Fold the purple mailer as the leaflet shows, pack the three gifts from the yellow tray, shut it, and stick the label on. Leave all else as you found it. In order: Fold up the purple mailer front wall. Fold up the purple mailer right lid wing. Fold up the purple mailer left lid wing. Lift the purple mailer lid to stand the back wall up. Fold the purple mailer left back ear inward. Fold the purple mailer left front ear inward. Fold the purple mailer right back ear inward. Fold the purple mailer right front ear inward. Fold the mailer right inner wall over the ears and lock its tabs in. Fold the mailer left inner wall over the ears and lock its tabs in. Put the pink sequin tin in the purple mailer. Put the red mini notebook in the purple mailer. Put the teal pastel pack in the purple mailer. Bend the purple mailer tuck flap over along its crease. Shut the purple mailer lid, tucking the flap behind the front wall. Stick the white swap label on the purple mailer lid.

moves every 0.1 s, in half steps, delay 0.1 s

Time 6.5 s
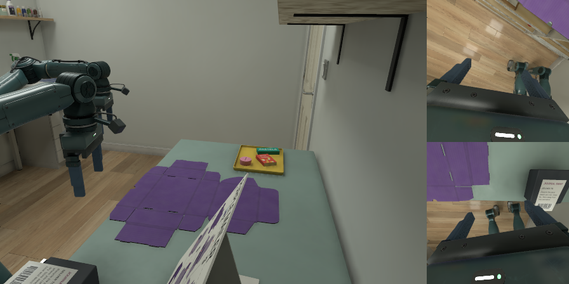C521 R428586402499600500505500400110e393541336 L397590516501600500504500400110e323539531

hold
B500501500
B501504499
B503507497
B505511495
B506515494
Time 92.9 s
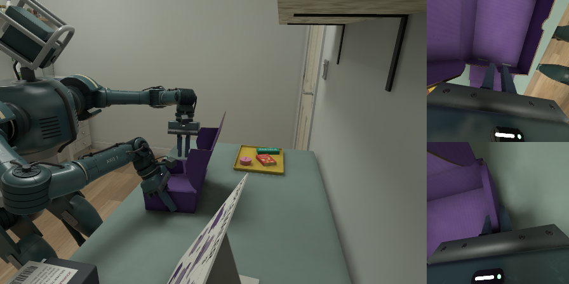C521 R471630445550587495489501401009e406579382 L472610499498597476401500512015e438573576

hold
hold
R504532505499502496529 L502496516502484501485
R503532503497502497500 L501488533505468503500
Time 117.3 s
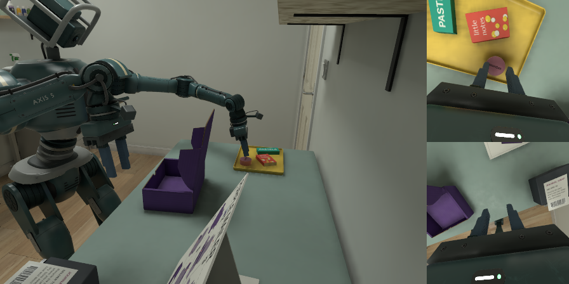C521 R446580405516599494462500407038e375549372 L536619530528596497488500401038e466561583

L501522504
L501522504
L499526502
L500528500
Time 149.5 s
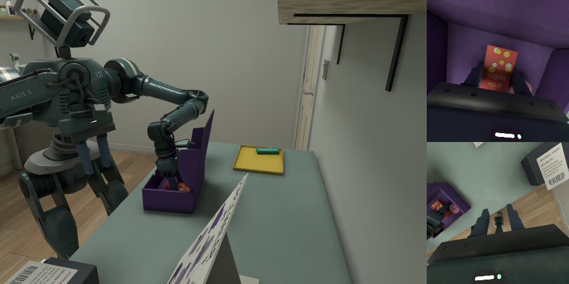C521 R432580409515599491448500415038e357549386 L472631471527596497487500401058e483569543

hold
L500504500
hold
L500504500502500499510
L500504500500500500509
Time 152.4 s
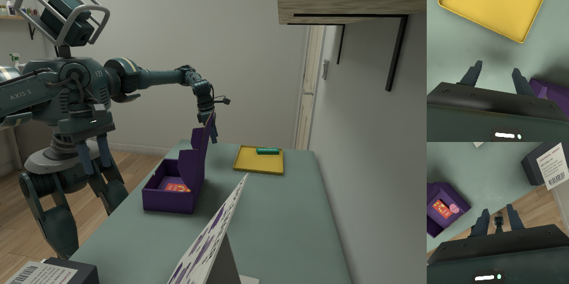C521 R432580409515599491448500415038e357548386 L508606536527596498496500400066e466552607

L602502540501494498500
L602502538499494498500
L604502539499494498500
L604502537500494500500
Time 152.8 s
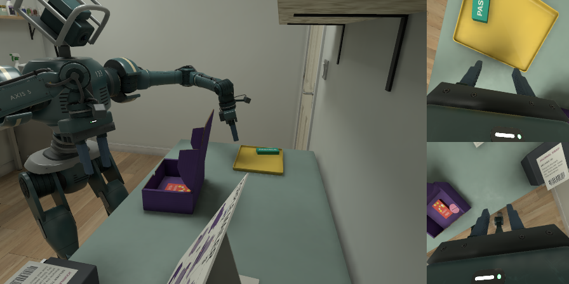C521 R432580409515599491448500415038e357548386 L530607545527596500500500400066e469553605

L606502537
L604502537500496500500
L604506537499494498500e534500449
L601512536499494498500
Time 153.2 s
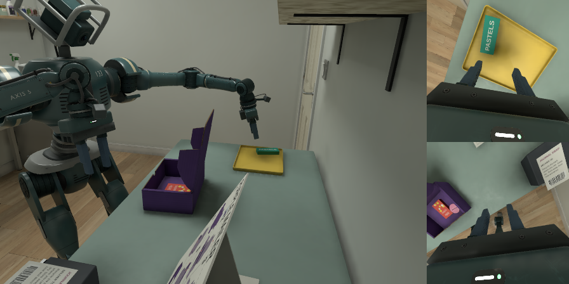C521 R432580409515599491448500415038e357549386 L552608554527596501504499400066e475554596

L592530532501496498500
L562564522
L536576511
L515550502
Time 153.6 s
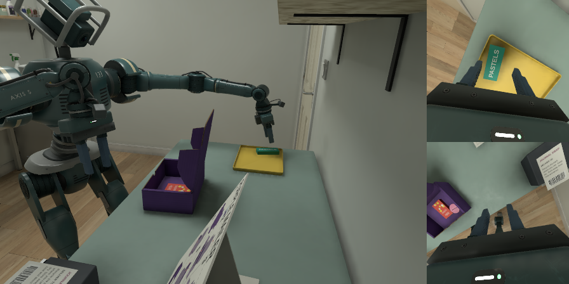C521 R433580409515599491448500415038e357549386 L566618560527596502506500400066e480558584

hold
hold
hold
L493520506500502500485
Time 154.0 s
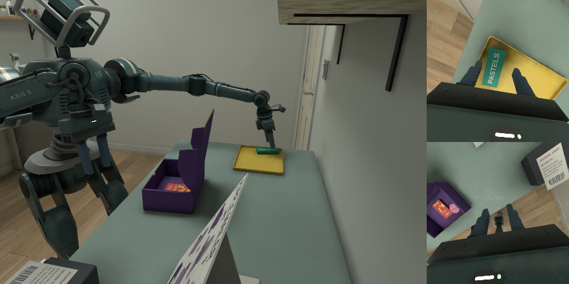C521 R432580409515599491448500415038e357549386 L566620560528596502506500400066e481559583

L486540510500506500500
L488554510
L497552503
L499534498
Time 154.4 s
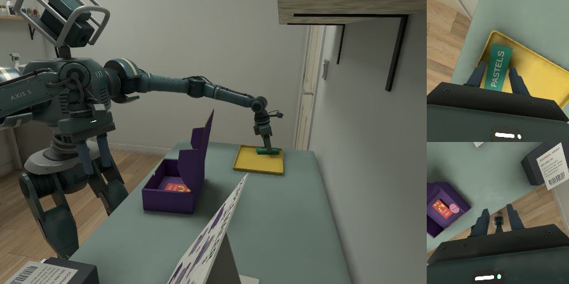C521 R432580409515599491448500415038e357549386 L565630561528596501503500400051e479563584

hold
hold
hold
L500506500501500502495
hold
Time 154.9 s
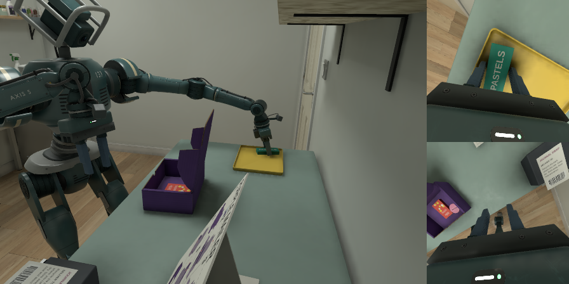C521 R432580409515599491448500415038e357549386 L565631561528596500503499400051e480563584

L499506502502500501495
hold
L499506504502500499495
hold
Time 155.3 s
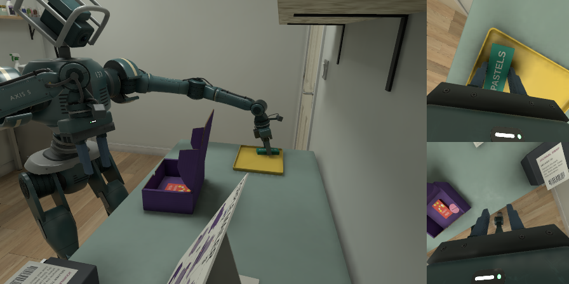C521 R432580409515599491448500415038e357549386 L565631561528596500503499400042e480563584

hold
hold
L495482504502500501495
L488442503
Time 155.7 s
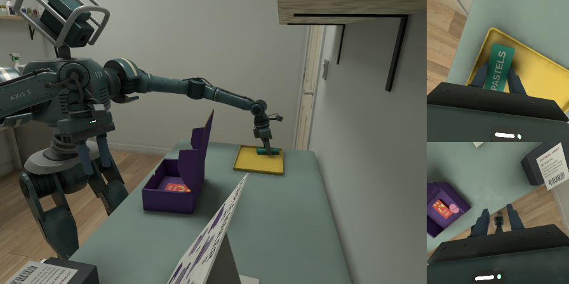C521 R433580409515599491448500415038e357549386 L564630561528596501503500400042e479563585

L472412495
L445410490498504501500e476456563
L422432488499506502500
L406452485499508504500
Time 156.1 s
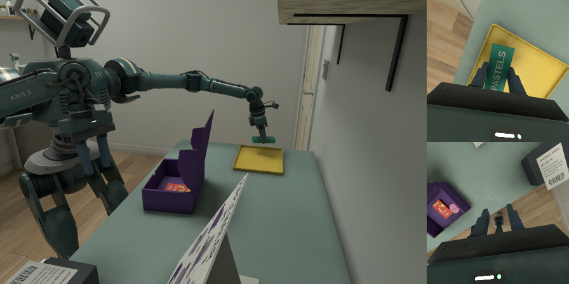C521 R432580409515599491448500415038e357549386 L554613560528596500501500400041e474555597

L400460478501510504500
L401462474501510504500
L403462471499508504500
L402464467499508504500
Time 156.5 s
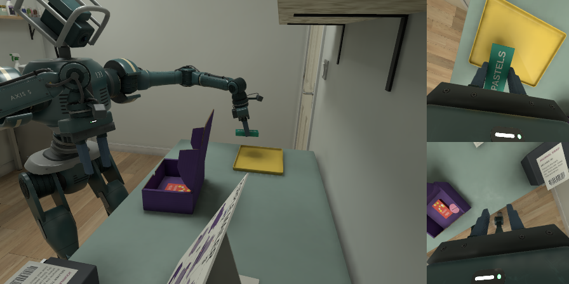C521 R433580409515599491448500415038e357549386 L533605554526597499494500400041e466552608

L401472463499508502500
L400484461500506500500
L401494457500504500500
L406504447500502500500
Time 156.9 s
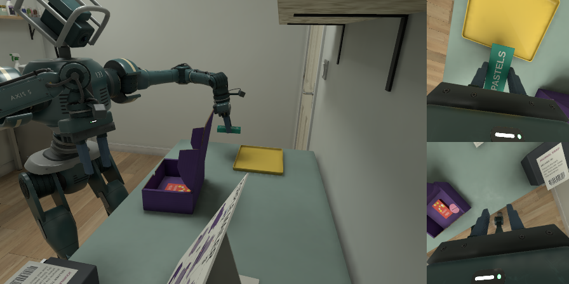C521 R432580409515599491448500415038e358549386 L513601546526597498490500401041e461551613

L413508433500502500500
L418510423500502500500
L424510421
L426510421498502501500e547504443
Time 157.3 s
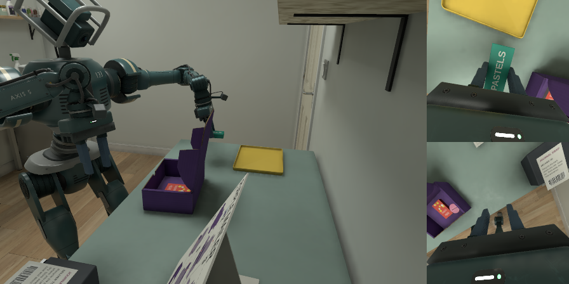C521 R432580409515599491448500415038e358549386 L495603531526596497489500401041e467553607

L426510421
L428510420499502498500
L426512421
L428510420
